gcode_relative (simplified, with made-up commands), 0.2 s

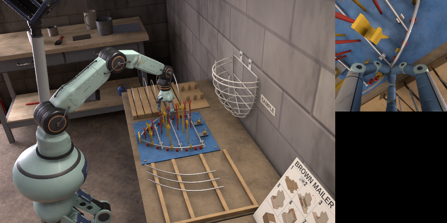R 530 273 857, -2 -12 -99, -34 93 -11, 2, tips 0 -11 132, 5 5 133, -6 5 132. Base. Camera 272 -1316 1871, 14 84 -53, 98 -20 -7

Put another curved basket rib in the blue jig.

G91 G1 X-0.7 Y-1.7 Z-1.7 A1.5 B1.3 C0.0 S0.0
